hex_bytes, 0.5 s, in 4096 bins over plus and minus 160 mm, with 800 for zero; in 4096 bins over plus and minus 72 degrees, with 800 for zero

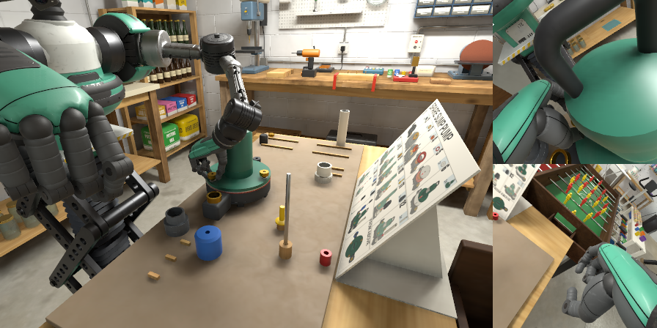R -147 129 203, 0 100 1, 94 0 -35, 14, tips 18 26 107, 17 68 108, 7 43 74, -10 41 66, -22 39 60. L -101 341 656, -1 98 17, 90 8 -43, 17, tips 15 -28 124, 23 -60 125, 6 -61 126, -10 -40 65, -21 -39 59. Base. Camera 1254, -1 43 90, 100 3 0

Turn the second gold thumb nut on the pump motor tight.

800800800800800800D9C80080080080080080080080080080080080080080080080B805802700895E8DFF980C79F7CA7F58357EA7FA8377E18018017D08097FF7E0800800800
